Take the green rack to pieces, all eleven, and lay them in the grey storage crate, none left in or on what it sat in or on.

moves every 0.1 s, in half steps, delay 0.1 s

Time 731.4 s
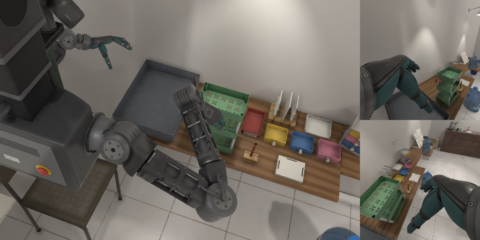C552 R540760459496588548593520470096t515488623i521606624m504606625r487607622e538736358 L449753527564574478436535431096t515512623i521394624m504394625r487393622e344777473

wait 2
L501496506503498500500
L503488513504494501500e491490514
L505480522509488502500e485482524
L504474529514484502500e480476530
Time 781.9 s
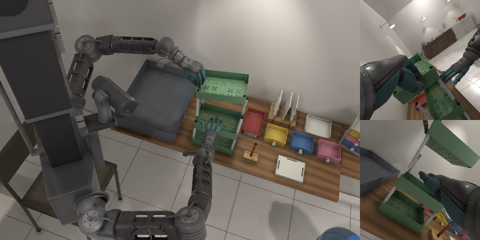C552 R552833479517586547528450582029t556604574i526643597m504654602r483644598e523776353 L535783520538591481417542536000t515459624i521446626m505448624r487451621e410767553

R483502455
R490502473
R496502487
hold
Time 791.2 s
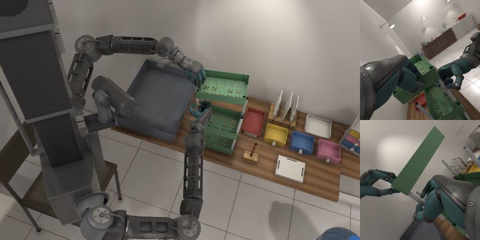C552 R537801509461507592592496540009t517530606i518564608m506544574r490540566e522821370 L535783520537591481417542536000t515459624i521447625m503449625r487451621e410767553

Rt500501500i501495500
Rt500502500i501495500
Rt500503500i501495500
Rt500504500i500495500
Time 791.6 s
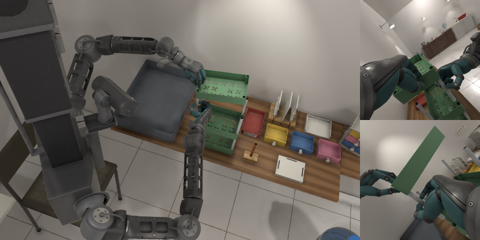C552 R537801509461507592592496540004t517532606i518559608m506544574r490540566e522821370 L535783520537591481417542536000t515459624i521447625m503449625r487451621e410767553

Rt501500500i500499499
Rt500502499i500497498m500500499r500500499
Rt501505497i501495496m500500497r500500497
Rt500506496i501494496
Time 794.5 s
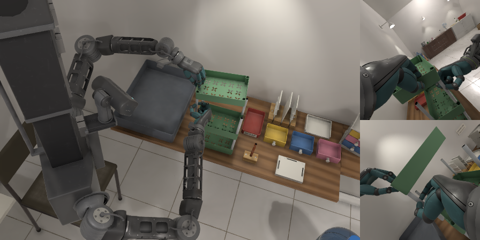C552 R537803509461507592592496540000t519535606i519555608m507545563r490542556e521823370 L535784520537591481416542536000t514460624i521447625m503449624r487451621e410767553

L503498506490500504500
L503500506489500506500
L501500504489500506500
L501500504489500506500
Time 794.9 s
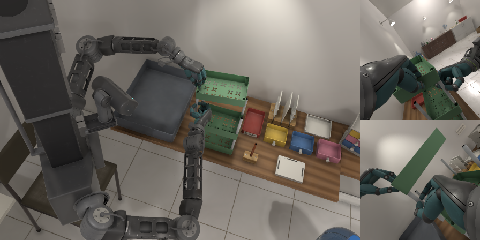C552 R538803509461507592592496540000t519535606i519555608m507545563r490542556e521823370 L535784521534591476415541533000t514460624i521447625m503449624r487451621e411768553

L503500506489500506500
L503500506489500506500
L501498504490500504500
L501494501
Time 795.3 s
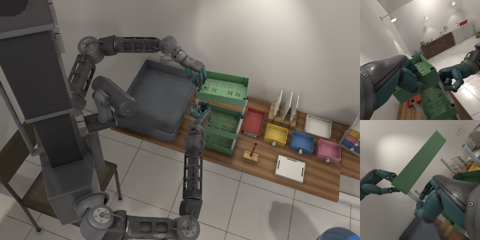C552 R538803509461507592592496540000t519535606i519555608m507545563r490542556e521823370 L535785522530590469413539530000t514460624i521447625m503449624r487451621e413769553

L501490501497500500500
Rt499514492i503486491r500501499 L500488500
L499486501
L499486501
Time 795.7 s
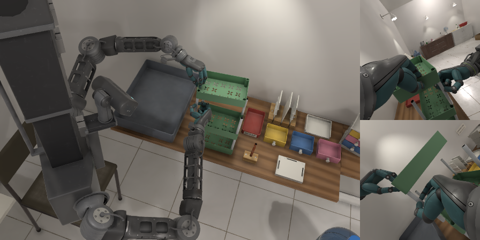C552 R538803509461507592592496540000t519535606i519555608m507545563r490543556e521822370 L536784521528590467413538530000t514460624i521447625m503449624r487451621e414769553

L500486503
hold
hold
L500492503
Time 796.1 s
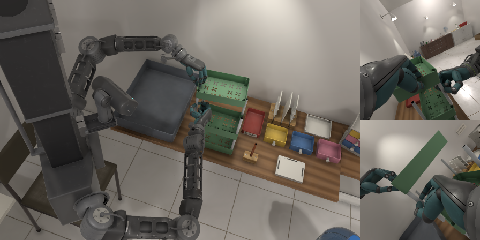C552 R537803509461507592592496540000t519535606i519555608m507545563r490543555e522822370 L535783521528590467413538530000t514460624i521447625m503449624r487451621e414768552

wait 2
R501508501
R501508504
R501506507
R503506509
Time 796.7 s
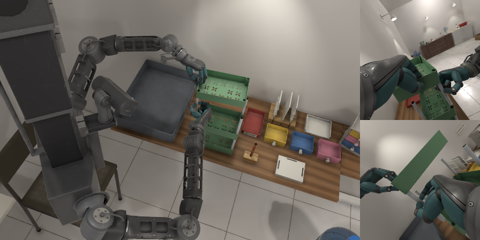C552 R538803510461507592592496540000t519535606i519555608m507545563r490543555e522822370 L536783521528590467413538530000t514460624i521447625m503449624r487451621e414768552

R503508509
R503508509
R501508507
R503508506
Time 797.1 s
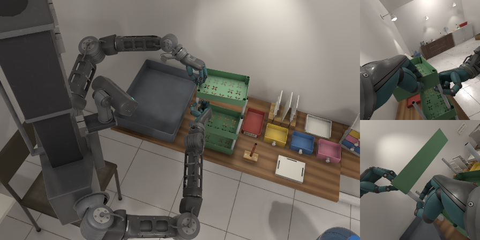C552 R538803511461507592592496540000t519535606i519555608m507545563r490543555e521822372 L536782522529590467413538530000t513460624i521447625m503449624r487451621e414768552

hold
R500506503
Rt499513492
Lt503462478m502508496
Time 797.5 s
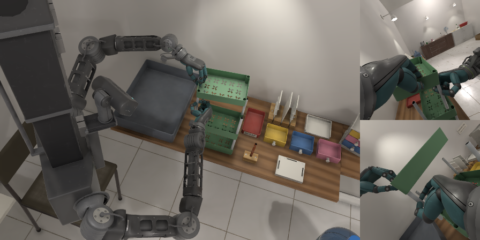C552 R538803512461507592592496540000t518535606i519555608m507545563r490543555e521822373 L536782522529590467413539530000t513460624i521447625m503449624r487451621e414768552

hold
R501504504507500499500
R501504507520498500500
R501504510528498500500
